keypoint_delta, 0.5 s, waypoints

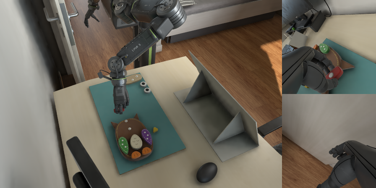R -384 883 1570, 27 96 8, -90 28 -34, 81, tips 13 -10 103, 18 89 104, 3 90 105, -11 90 102, -24 88 86. L -95 740 583, 0 100 0, -14 0 99, 16, tips 12 -24 104, 20 -53 105, 5 -52 105, -8 -34 48, -18 -34 43. Base. Camera 1571, 0 74 67, 100 0 0

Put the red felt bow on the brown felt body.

R500500500500500500500500500 L530504474502500484502500512t501495499i500503499m500502500r499499500l500500500
